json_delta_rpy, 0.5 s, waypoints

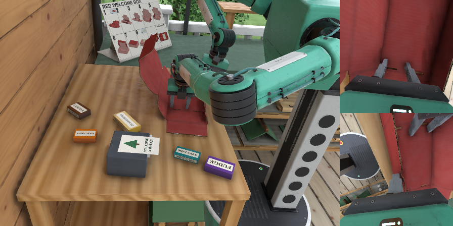R 368 -49 64, 18 1 -98, 98 -6 18, 0. L 481 60 17, -1 -26 -97, -100 3 0, 50. Base. Camera 571 1011 605, -5 -83 -55, -100 0 8

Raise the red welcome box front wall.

{"right": {"position": {"x": 29.5, "y": -1.9, "z": -20.2}, "rotation": {"roll": 0.0, "pitch": 1.0, "yaw": 0.0}}, "left": {"position": {"x": -0.5, "y": 1.1, "z": -13.3}, "rotation": {"roll": 0.2, "pitch": -0.1, "yaw": -0.4}}, "base": {"forward": -0.1, "left": 0.0, "turn_left": 0.0}}
